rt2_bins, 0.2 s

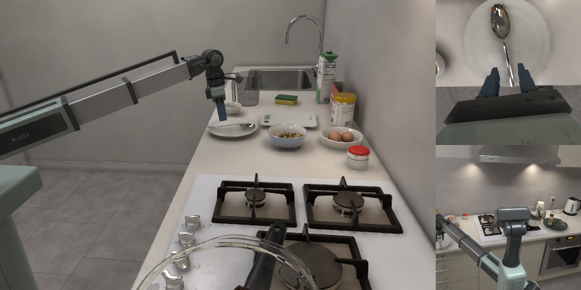R 774 485 59, 14 3 -99, 15 -99 -1, 40. Camera 951 -730 502, -15 90 -42, 99 14 -4

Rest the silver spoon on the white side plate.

0 112 126 156 127 127 128 107
